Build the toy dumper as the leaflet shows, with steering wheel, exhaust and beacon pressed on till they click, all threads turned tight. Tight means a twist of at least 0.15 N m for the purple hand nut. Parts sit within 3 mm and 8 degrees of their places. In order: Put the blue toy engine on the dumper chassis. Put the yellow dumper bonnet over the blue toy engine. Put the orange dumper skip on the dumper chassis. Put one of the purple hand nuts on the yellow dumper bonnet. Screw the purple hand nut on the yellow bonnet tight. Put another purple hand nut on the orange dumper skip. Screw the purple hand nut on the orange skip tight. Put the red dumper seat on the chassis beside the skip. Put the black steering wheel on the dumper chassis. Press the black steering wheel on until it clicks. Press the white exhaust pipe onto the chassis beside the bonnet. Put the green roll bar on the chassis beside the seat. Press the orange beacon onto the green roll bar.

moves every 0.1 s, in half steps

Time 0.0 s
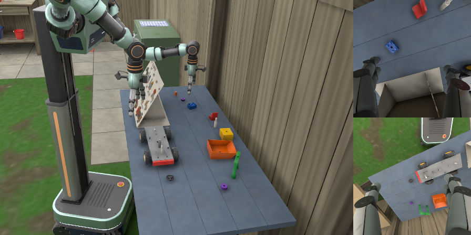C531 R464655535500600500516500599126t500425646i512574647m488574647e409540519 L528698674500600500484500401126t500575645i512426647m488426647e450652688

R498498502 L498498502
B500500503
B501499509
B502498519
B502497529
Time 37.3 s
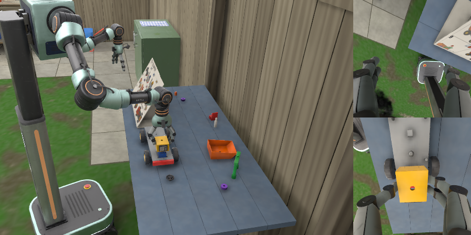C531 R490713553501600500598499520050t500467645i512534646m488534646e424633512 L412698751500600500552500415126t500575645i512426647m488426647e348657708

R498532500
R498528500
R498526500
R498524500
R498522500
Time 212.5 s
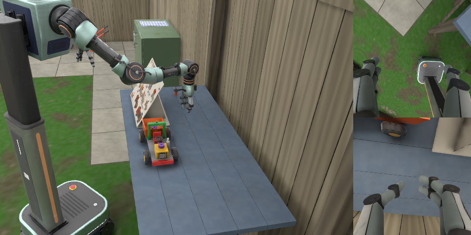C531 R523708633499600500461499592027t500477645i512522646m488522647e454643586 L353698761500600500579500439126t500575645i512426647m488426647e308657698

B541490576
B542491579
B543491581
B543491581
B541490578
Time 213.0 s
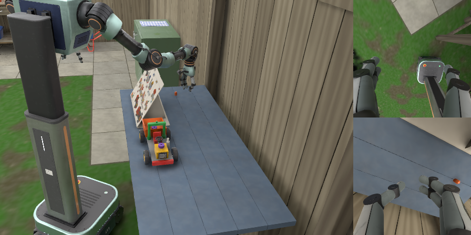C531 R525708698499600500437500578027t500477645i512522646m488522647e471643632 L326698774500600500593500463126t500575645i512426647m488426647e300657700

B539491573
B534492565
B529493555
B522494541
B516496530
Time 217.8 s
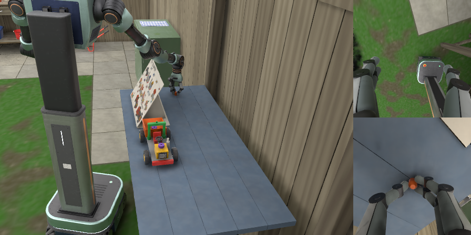C531 R509740740500600500421500561010t500485646i512513647m488511647e468646681 L303698778500600500599500484126t500575645i512426647m488426647e293657701

R500494496t500518492i500488495m500487494
R507472491
R516444483i500488495
R525416474m500487495
R533396469t500515493
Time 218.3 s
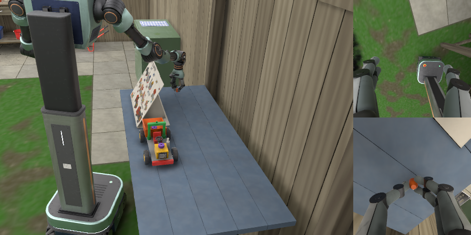C531 R512731738501600500421500561007t500488645i512512646m488510646e472648672 L303698778500600500599500484126t500575645i512426647m488426647e293657701

R535386467
R535386467500500502500
R529406473
R522428480
R509460489
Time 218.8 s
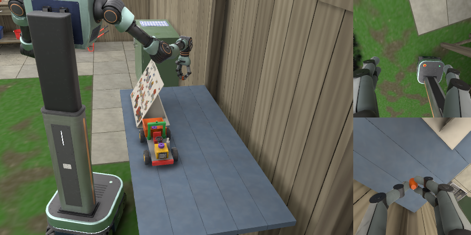C531 R520706731500600500421500561007t500487645i512512646m488510646e484642660 L303698778500600500599500484126t500575645i512426647m488426647e293657701

hold
hold
hold
B497500497
B489502488
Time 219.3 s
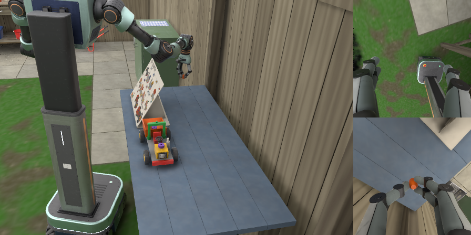C531 R521704730500600500421500561007t500487645i512512646m488510646e485641659 L303698778500600500599500484126t500575645i512426647m488426647e293657701

B476504475
B464507461
B452509449
B443511439
B436513432
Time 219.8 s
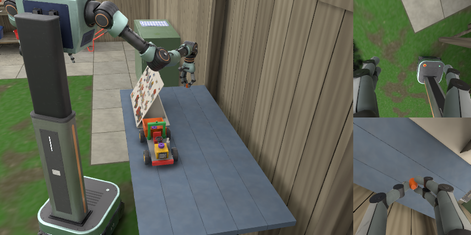C531 R525704696500600500429500570007t500487645i512512646m488510646e480641623 L315698769500600500596500472126t500575645i512426647m488426647e295658692

B433514428
B434514428
B436514429
B438514432
B445512440
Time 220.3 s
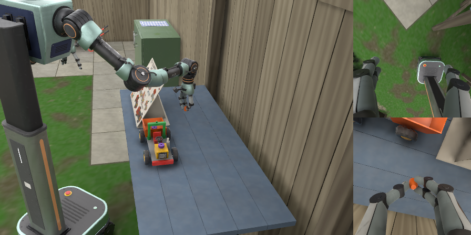C531 R519704615500600500451500587007t500487645i512512646m488510646e458641564 L337698744500600500585500447126t500575645i512426647m488426647e298657677

B455509451
B465506462
B477503475
B490501488
hold
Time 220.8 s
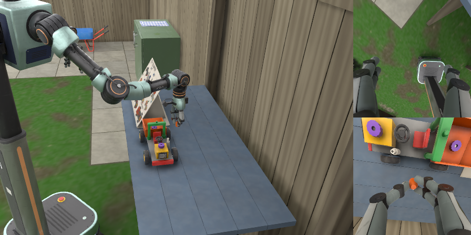C531 R508704581500600501462499592007t500487645i512512646m488510646e443641538 L343697730500600500578500437126t500575645i512426647m488426647e297657669

hold
hold
hold
hold
hold
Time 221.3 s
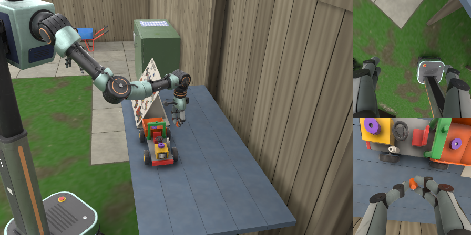C531 R509704582500600500462500592007t500487645i512512646m488510646e443641538 L344698732500600500578500437126t500575645i512426647m488426647e297657669

hold
hold
hold
hold
R482486500500476500500
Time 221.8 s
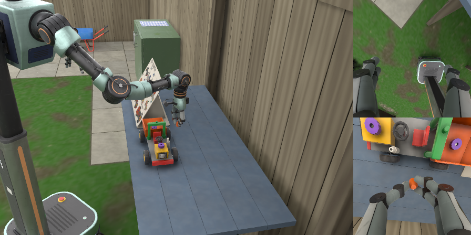C531 R509704582500600500462500592007t500487645i512512646m488510646e443641538 L344698732500600500578500437126t500575645i512426647m488426647e297657669

R464474503500450500500
R445462507500424502500
R433456510502404502500
R429452511502396504500
R427452511502390504500
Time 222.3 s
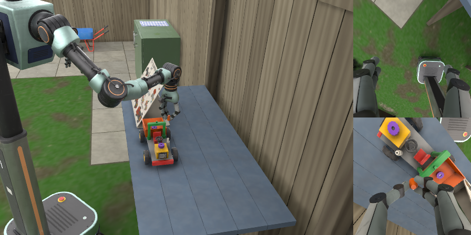C531 R496696584499600500412499548007t500487645i512512646m488510646e441639528 L344698731500600500578500437126t500575645i512426647m488426647e297657669

R429466511502394504500
R433486510502402504500
R453520508502432504500
R476542504502464502500
R492536501
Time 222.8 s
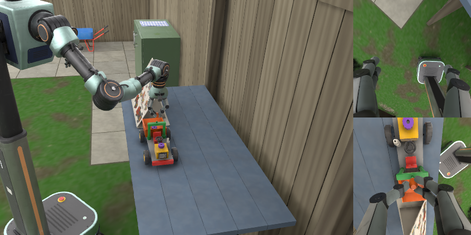C531 R483696587496600499402496481007t500487645i512512646m488510646e437640524 L344698731500600500578500437126t500575645i512426647m488426647e297657669

R496514500500498500500
hold
R498496498
R498498498
R498506498502500500500
R500516498504500500500
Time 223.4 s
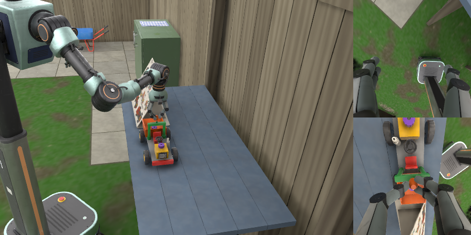C531 R483699587496600500402496479007t500487645i512512646m488510646e436642524 L344698731500600500578500437126t500575645i512426647m488426647e297657669

R498518498
R498512498
hold
R498500500
hold
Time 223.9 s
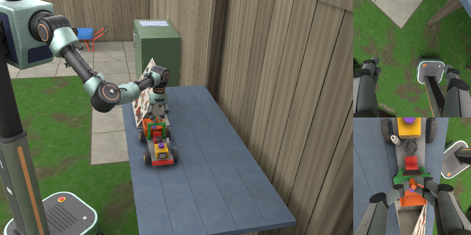C531 R483702587496600501402496479007t500487645i512512646m488510646e435642524 L344698731500600500578500437126t500575645i512426647m488426647e297657669

hold
R498502498t500518491i500484493m500484492
R498506498t500528484i500477488m500476487
R496510498t500530482i500475487m500474486
R498510500t500530481i500475486
R498512498
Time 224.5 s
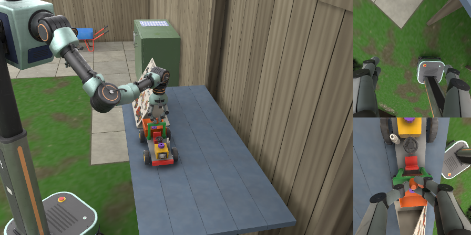C531 R483703587496600501402496479005t500489644i512511645m488509646e434643525 L344698731500600500578500437126t500575645i512426647m488426647e297657669

R498518498i500475487
R498522496t500529482
R498528496
R498528496
R498528496
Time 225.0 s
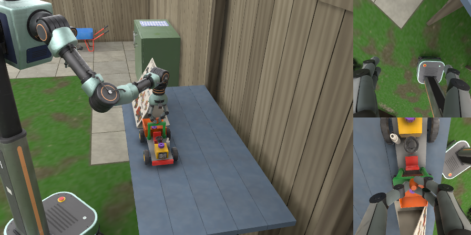C531 R483704587497600501402497479004t500489644i512511645m488509645e434644526 L343698732500600500578500437126t500575645i512426647m488426647e297657669

hold
hold
hold
R499518492t500525486i500480491m500479490
R497508492t500520490i500484494m500484493
